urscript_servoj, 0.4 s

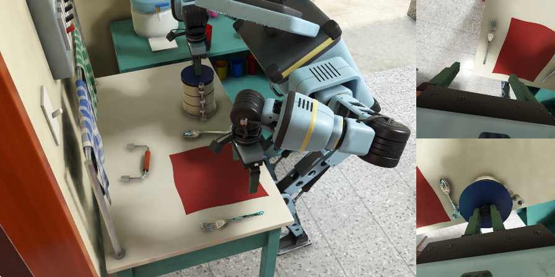R joints 147 36 -88 124 -65 92 -86, 374 -114 305, 0 1 -100, -8 -100 -1, 22. L joints 26 109 27 113 116 -99 31, 395 431 344, 0 0 -100, 0 -100 0, 110. Torso joints 309. Base. Camera 662 1095 1145, -18 -70 -69, -96 28 -3
servoj([2.5708, 0.6218, -1.5333, 2.1683, -1.1361, 1.6020, -1.5011]) # right
rq_move(203) # right
servoj([0.4588, 1.9086, 0.4694, 1.9679, 2.0165, -1.7317, 0.5354]) # left
rq_move(0) # left
set_torso([0.309])
set_base([0.000, 0.000, 0.0000])

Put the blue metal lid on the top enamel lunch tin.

servoj([2.5754, 0.6234, -1.5598, 2.1785, -1.1465, 1.5789, -1.5025]) # right
rq_move(255) # right
